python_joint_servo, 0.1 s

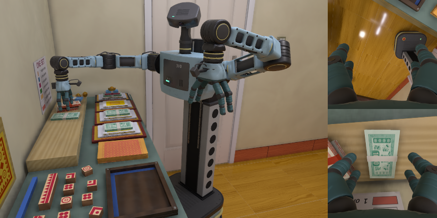R joints 90 43 -84 62 88 -96 -43, 586 -330 69, -1 1 -100, 47 88 0, 90, tips 19 -53 131, 19 53 131, -19 53 131, -19 -53 131. L joints 12 112 8 103 -63 104 -75, 368 435 235, 0 0 -100, 0 -100 0, 112, tips 19 66 131, 19 -66 131, -19 -66 131, -19 66 131. Torso joints 622. Base. Camera 933 881 472, -60 -72 -34, -77 64 1
right.servo_j([1.568, 0.751, -1.458, 1.076, 1.528, -1.673, -0.757])
right.gripper.move(0.090)
right.move_thumb(0.019, -0.053, 0.131)
right.move_index(0.019, 0.053, 0.131)
right.move_middle(-0.019, 0.053, 0.131)
right.move_ring(-0.019, -0.053, 0.131)
left.servo_j([0.201, 1.958, 0.148, 1.794, -1.107, 1.812, -1.301])
left.gripper.move(0.112)
left.move_thumb(0.019, 0.066, 0.131)
left.move_index(0.019, -0.066, 0.131)
left.move_middle(-0.019, -0.066, 0.131)
left.move_ring(-0.019, 0.066, 0.131)
torso.move(0.622)
base.move(0.000, 0.000, 0.000)

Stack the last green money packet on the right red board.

right.servo_j([1.579, 0.733, -1.476, 1.045, 1.522, -1.657, -0.768])
right.move_index(0.019, 0.054, 0.131)
right.move_middle(-0.019, 0.054, 0.131)
left.servo_j([0.200, 1.962, 0.152, 1.790, -1.102, 1.816, -1.302])
torso.move(0.620)
